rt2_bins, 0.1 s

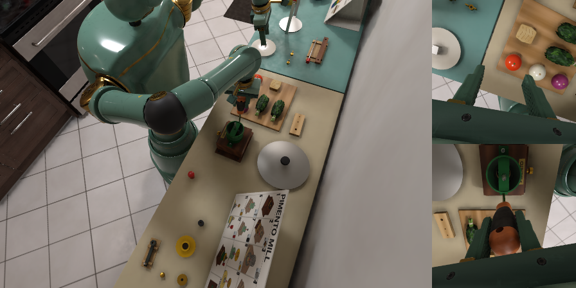R 421 -1 238, -1 1 -100, -98 -20 1, 32. L 389 352 238, 23 3 -97, 15 -99 0, 55. Base. Camera 576 -478 940, -22 38 -90, 91 41 -5

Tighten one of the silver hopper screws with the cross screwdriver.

0 128 128 130 129 128 149 202 128 128 128 128 128 128 127 128 128 128
